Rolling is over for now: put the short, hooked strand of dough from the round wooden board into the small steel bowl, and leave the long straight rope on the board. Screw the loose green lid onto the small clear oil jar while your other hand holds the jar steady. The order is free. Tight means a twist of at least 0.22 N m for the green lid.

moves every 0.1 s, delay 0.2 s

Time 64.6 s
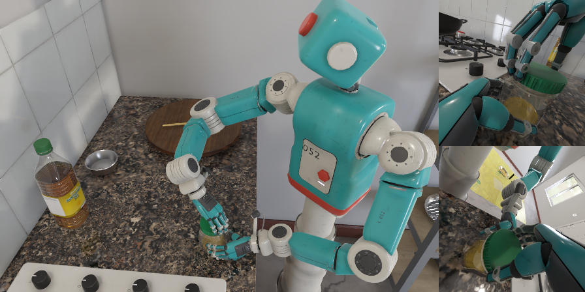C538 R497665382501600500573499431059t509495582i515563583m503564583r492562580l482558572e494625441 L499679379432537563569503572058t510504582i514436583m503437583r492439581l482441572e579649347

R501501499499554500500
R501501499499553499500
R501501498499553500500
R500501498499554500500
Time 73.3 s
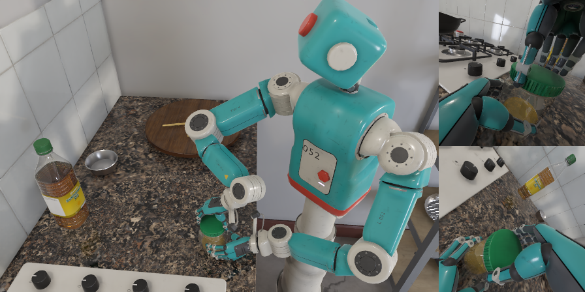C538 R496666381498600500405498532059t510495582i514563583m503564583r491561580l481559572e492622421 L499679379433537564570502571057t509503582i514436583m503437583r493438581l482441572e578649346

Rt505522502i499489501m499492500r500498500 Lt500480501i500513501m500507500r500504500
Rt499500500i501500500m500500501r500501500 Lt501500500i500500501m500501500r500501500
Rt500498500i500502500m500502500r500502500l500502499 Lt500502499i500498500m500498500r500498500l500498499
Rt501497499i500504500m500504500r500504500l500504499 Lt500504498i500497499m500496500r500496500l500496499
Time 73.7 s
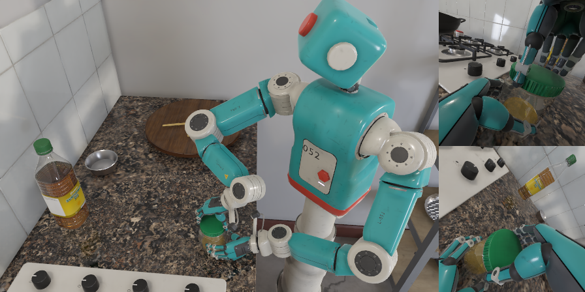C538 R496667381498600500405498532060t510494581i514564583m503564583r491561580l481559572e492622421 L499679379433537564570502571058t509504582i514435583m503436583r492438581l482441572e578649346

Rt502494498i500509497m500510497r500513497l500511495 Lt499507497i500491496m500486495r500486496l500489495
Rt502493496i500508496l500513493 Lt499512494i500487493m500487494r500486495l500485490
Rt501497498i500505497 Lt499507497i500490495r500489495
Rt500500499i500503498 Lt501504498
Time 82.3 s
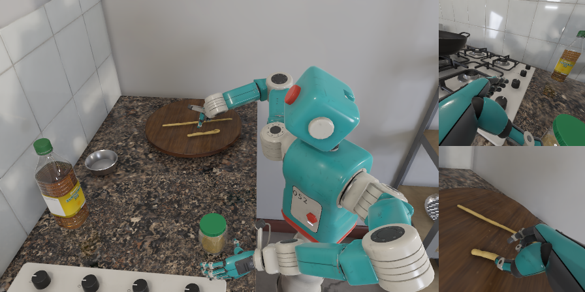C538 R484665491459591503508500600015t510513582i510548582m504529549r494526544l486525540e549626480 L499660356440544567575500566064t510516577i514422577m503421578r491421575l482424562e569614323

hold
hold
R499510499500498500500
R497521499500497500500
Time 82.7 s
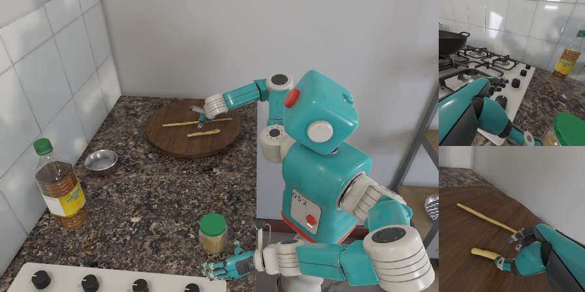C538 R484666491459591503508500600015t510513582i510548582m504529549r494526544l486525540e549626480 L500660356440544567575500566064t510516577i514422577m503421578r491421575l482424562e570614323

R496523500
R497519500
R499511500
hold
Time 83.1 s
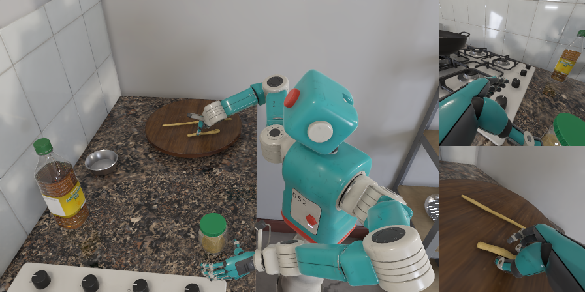C538 R482673490459591502505500600015t510513582i510548582m504529549r494526544l486525540e547628481 L500660356440544567575500566064t510516577i514422577m503421578r491421575l482424562e570614323

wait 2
Rt499500500
R500499500
hold
R501499500t499500500
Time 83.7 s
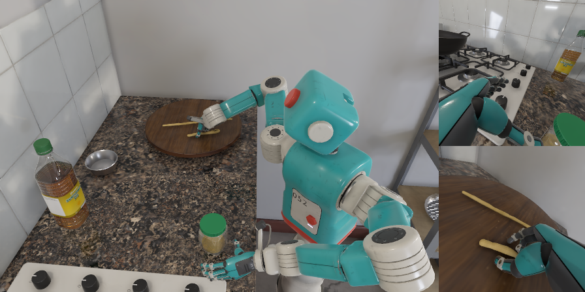C538 R482675490459591502505500600015t510513582i510548582m504529549r494526544l486525540e545629481 L500660356440544567575500566064t510516577i514422577m503421578r491421575l482424562e569614323

hold
hold
Rt500505500i500496500
hold
Rt500505500
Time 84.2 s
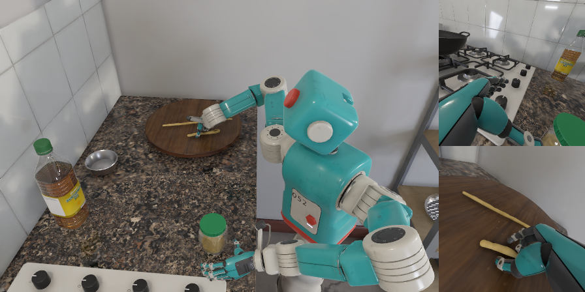C538 R482675490459591502505500600014t510514582i510547583m504529549r494526544l486525540e545629481 L500660356440544567575500566064t510516577i514422577m503421578r491421575l482424562e570614323

Rt500505500i500496500
Rt500504500i500496500
Rt500505500i500496500
Rt500504500i500496500
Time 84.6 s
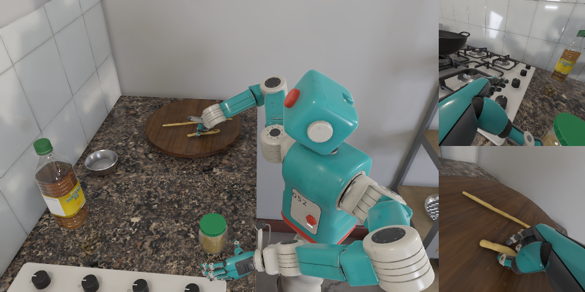C538 R482675490459591502505500600005t510520582i510542583m504529549r494526544l486525540e545629481 L500660356440544567575500566064t510516577i514422577m503421578r491421575l482424562e570614323

Rt500502500i500498500
Rt501507498i501494498m500500499r500500499l500500499
Rt500507498i501494498m500500498r500500498l501500498
R501492500500499500500
R502479500501497501500m500500498r500500498l501500498
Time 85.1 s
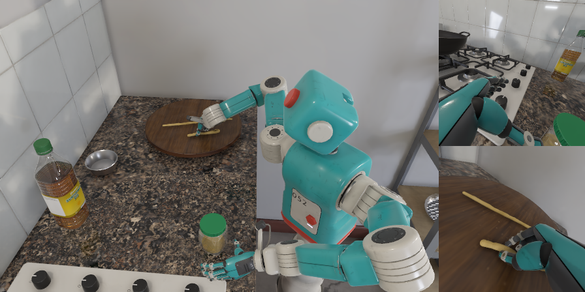C538 R482675490459591502505500600000t510524582i511539582m504529549r494526543l486525539e545629481 L500660356440544567575500566064t510516577i514422577m503421578r491421575l482424562e570614323

R501466499503495501500m500500498
R498455498506491502500e508492497
R488456494508488503500r500501499l500501499e499500500
R473467488509486503500m500500499e481500502
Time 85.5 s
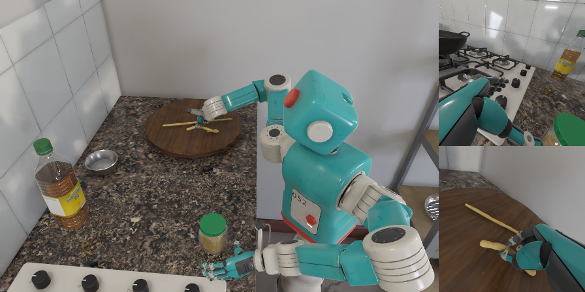C538 R481665490459591503500497600000t510525582i511538582m504529546r494526541l486526537e548626480 L500660356440544567575500566064t510516577i514422577m503421578r491421575l482424562e570614323

R461480482509486504500e466499502
R454492479508487504500
R452498478508488504500
R452500479508488504500
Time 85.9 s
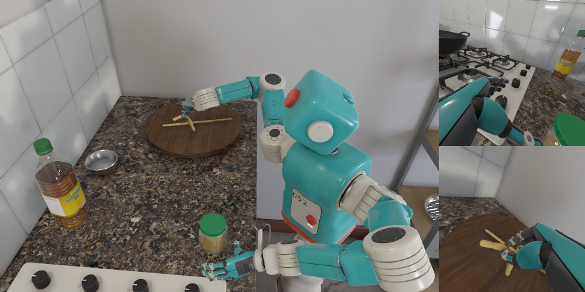C538 R466653484453588506479482596000t510525582i511538582m504529545r494527540l486526536e537626480 L499660356440544567575500566064t510516577i514422577m503421578r491421575l482424562e569614323

R453500479507488505500
R453500478506488505500
R453499478506488506500
R453500479507488506500
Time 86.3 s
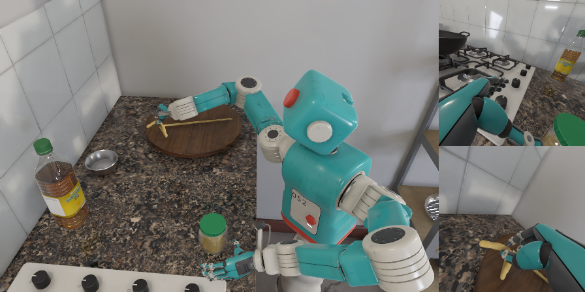C538 R447653476448585506466472590000t510525582i511538582m504529545r494527540l486526536e524628478 L500660356440544567575500566064t510516577i514422577m503421578r491421575l482424562e570614323

R453500479506488506500
R453500479506489506500
R453499479506489506500
R454499480505489507500
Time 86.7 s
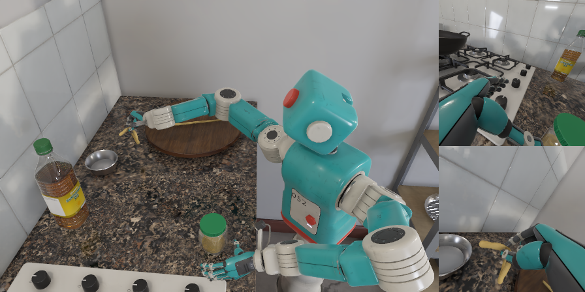C538 R423653466439579504452460578000t510526582i511538582m504529545r494527540l486526536e504636469 L500660356440544567575500566064t510516577i514422577m503421578r491421575l482424562e570614323

R461499483504490506500
R472499487503492505500
R484499492502495503500
R495499497
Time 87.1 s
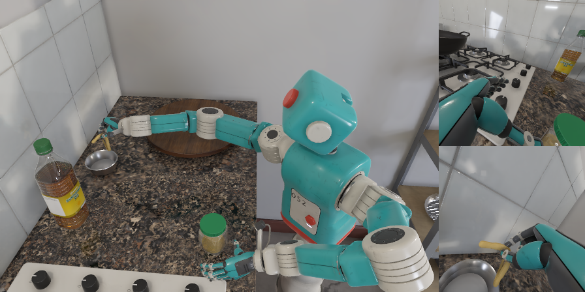C538 R407653459434575500446452569000t510526582i511538582m504529545r494527540l486526536e495642458 L499660356440544567575500566064t510516577i514422577m503421578r491421575l482424562e570614323

hold
hold
hold
hold
hold
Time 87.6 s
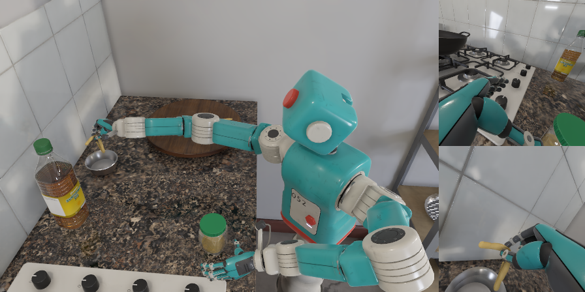C538 R404653457433574499444451567000t510526582i511538582m504529545r494527540l486526536e492643452 L500660356440544567575500566064t510516577i514422577m503421578r491421575l482424562e570614323

R504498499
hold
hold
hold
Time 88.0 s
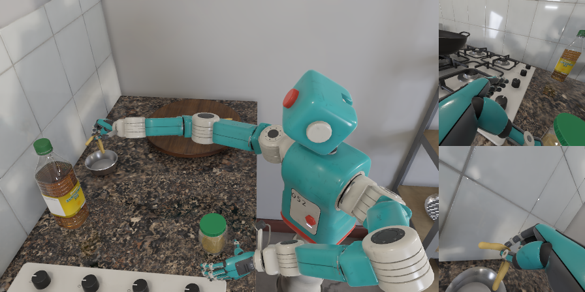C538 R404653457433574499445451567000t510526582i511538582m504529545r494527540l486526536e492643453 L500660356440544567575500566064t510516577i514422577m503421578r491421575l482424562e570614323

hold
R503499500
R503501500
R502512497
R501524493
R501530493501501501500
R503530496
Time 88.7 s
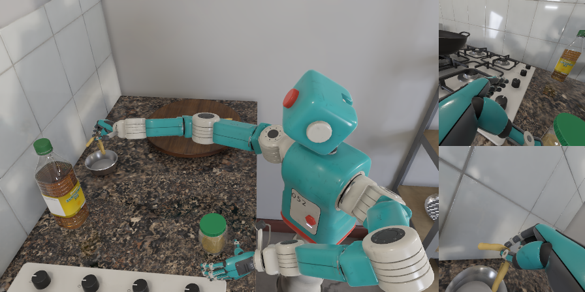C538 R404657457432574499445450567000t510526582i511538582m504529545r494527540l486526536e492645452 L500660356440544567575500566064t510516577i514422577m503421578r491421575l482424562e570614323

R505528500
R505526502
R505523503
R505519503
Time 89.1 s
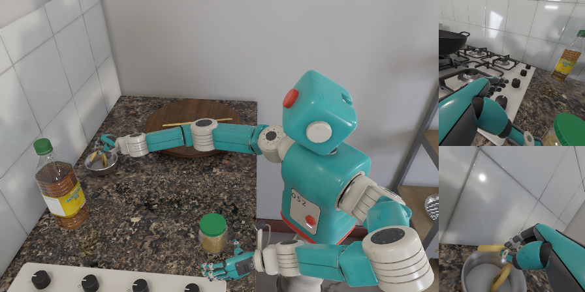C538 R404669455432573500446449567000t510526582i511537582m504529545r494527540l486526536e492649451 L500660356440544567575500566064t510516577i514422577m503421578r491421575l482424562e570614323

R505511502
R504503501
hold
hold
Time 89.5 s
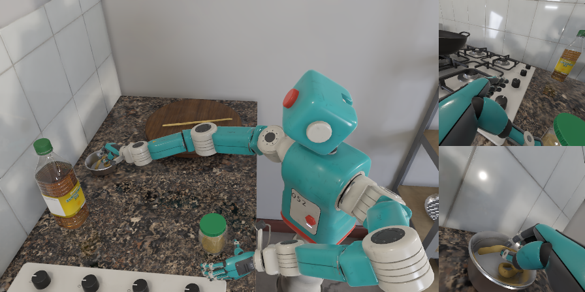C538 R405676457432573500446450567000t509526582i511537582m504529545r494527540l486526536e492651450 L500660356440544567575500566064t510516577i514422577m503421578r491421575l482424562e570614323

hold
Rt501502499i500498499
Rt501497500i500502500m500500501r500500501l500500501
Rt500492501i499507501m500501502r500500502l500500502
Rt500491501i499508501m500501502
Rm500500501
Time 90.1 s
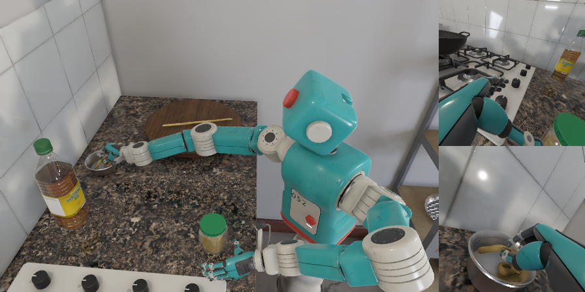C538 R405676457432573500446449567000t510524582i511538582m504529546r494527541l486526537e492651450 L500660356440544567575500566064t510516577i514422577m503421578r491421575l482424562e570614323

Rm500500501r500500501l500500501
Rm500500501
Rm500500501
R504492500r500499501l500499501
R506480500
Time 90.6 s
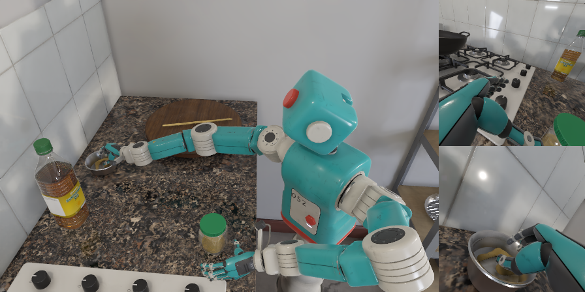C538 R405676457432573500446449567011t510516582i510546583m504529548r494527543l486526539e492651450 L500660356440544567575500566064t510516577i514422577m503421578r491421575l482424562e570614323

R511468498
R516459497
R521456496
R524458495
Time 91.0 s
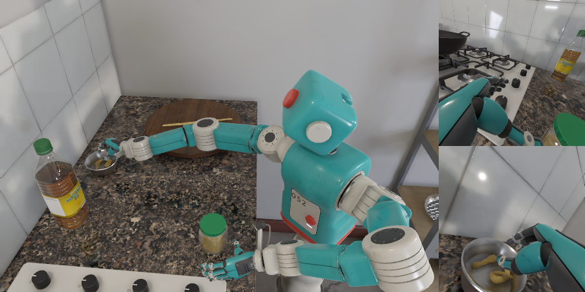C538 R407667456432573500446449567011t510516582i510546583m504529548r494526544l486525540e495646457 L500660356440544567575500566064t510516577i514422577m503421578r491421575l482424562e570614323

R522465494
R518474495
R512484497
hold
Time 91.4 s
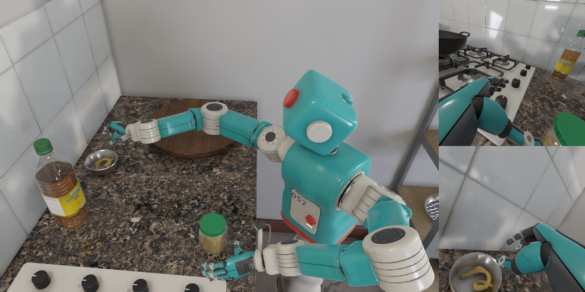C538 R416651454432573500446449567011t510516582i510546583m504529548r494526544l486525540e500639464 L500660356440544567575500566064t510516577i514422577m503421578r491421575l482424562e570614323

hold
hold
hold
hold
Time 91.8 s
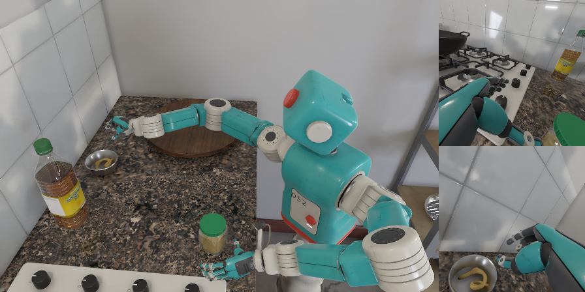C538 R418649454432573500446450567011t510516582i510546583m504529548r494526544l486525540e500639465 L500660356440544567575500566064t510516577i514422577m503421578r491421575l482424562e570614323

R501499500
hold
hold
hold
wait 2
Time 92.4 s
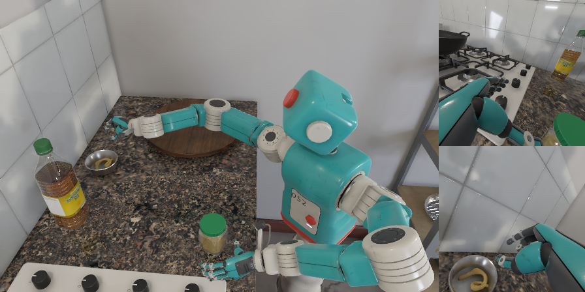C538 R417649454432573500446449567011t510516582i510546583m504529548r494526544l486525540e500639465 L500660356440544567575500566064t510516577i514422577m503421578r491421575l482424562e570614323

hold
hold
hold
hold
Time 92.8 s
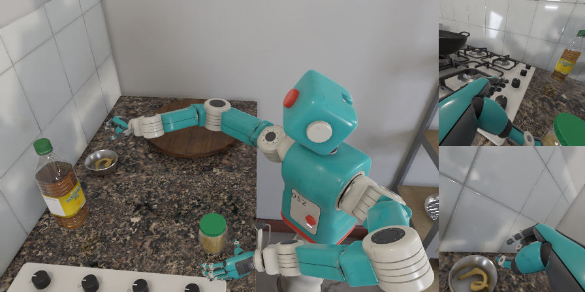C538 R417649454432573500446449567011t510516582i510546583m504529548r494526544l486525540e500639465 L500660356440544567575500566064t510516577i514422577m503421578r491421575l482424562e570614323

hold
